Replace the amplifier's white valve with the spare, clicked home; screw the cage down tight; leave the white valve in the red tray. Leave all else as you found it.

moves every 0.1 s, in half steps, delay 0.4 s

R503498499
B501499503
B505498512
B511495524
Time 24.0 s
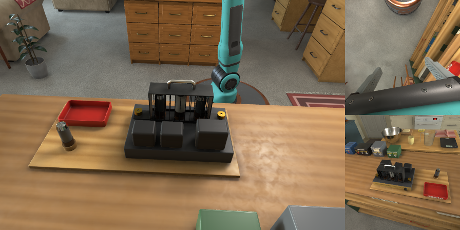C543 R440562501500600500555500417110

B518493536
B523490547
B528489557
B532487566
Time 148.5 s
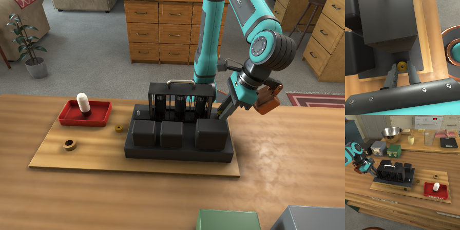C543 R538616381462592505509498600024

R500498497497552503500
R500500497499492502511
R499500497497432501500
R500498500497390501500
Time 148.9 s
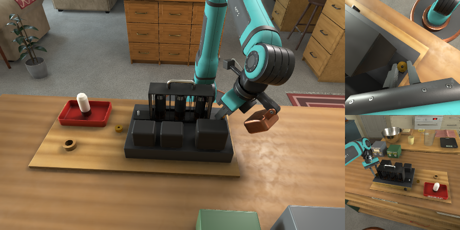C543 R538616381476592531577498564024

R500496503497362500500
R500496503499348501500
R498498501500344500500
R498498501500346500500
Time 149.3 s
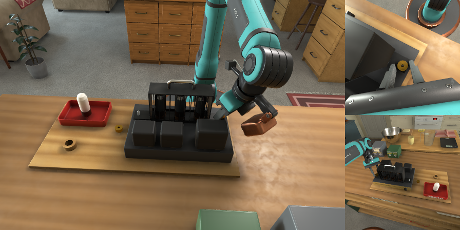C543 R538616380475592530574499567035

R498496500500352500500
R500496502498360500500
R501498502498372499500
R501498503497388501500
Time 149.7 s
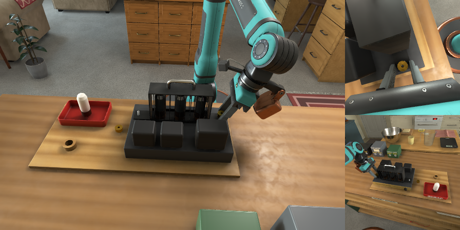C543 R538616381462592505513500599035

R502498501499424502500
R500496500499482501500
R500498500500540500465
R500498500500586500500
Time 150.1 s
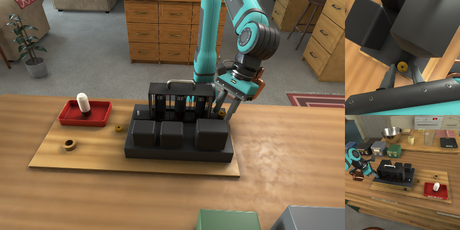C543 R538616380472592474432500574035

R500498503500612500500
R500498503500630500500
R502498501500640500500
R500498500500648500500
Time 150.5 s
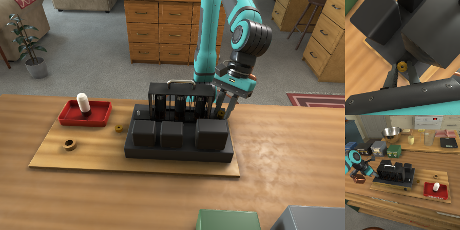C543 R538616380474592471425500567023

R500498500498652501500
R500498500498650502500
R500498500498646502500
R500498500499628503500
